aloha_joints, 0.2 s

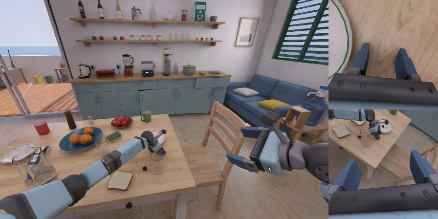R joints 38 24 -33 126 -128 69 -21, 526 -53 388, 48 78 -40, 86 -32 40, 94. L joints 37 27 -33 66 -128 60 -26, 757 318 22, 43 -32 -85, -60 -80 0, 50. Torso joints 312. Camera 152 36 663, 82 35 -45, 39 -92 0
[0.649, 0.466, -0.571, 1.149, -2.229, 1.050, -0.452, 0.53, 0.666, 0.413, -0.578, 2.208, -2.238, 1.200, -0.367, 1.00, 0.312]

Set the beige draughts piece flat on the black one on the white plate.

[0.653, 0.472, -0.571, 1.164, -2.229, 1.061, -0.441, 0.45, 0.666, 0.413, -0.578, 2.208, -2.238, 1.200, -0.367, 1.00, 0.312]
